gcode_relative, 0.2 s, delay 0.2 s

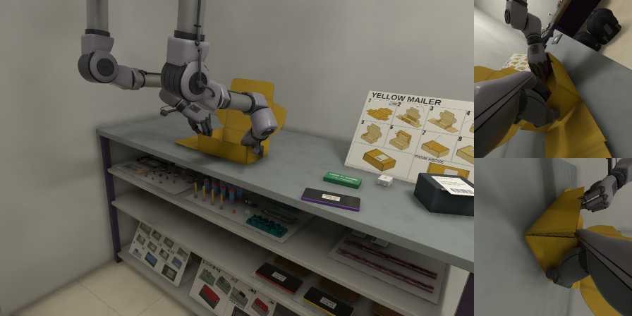R 412 -115 25, 69 -1 -73, -3 100 -3, 5, tips 14 37 123, 21 57 124, 5 57 125, -12 57 122, -30 57 109. L 346 114 53, 34 -12 -93, -13 98 -17, 0, tips 15 -40 124, 21 -53 125, 5 -51 125, -12 -42 56, -28 -39 51. Base. Camera -478 -776 406, 71 61 -34, 66 -75 3

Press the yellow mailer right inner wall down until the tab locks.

T1 G91 G1 X-0.1 Y0.1 Z-0.6 A0.0 B0.0 C0.0 S0.0
T1 M100 (ring) 1.0 -0.1 -0.9
T2 G91 G1 X0.5 Y0.8 Z-3.9 A-0.1 B0.5 C0.0 S0.0
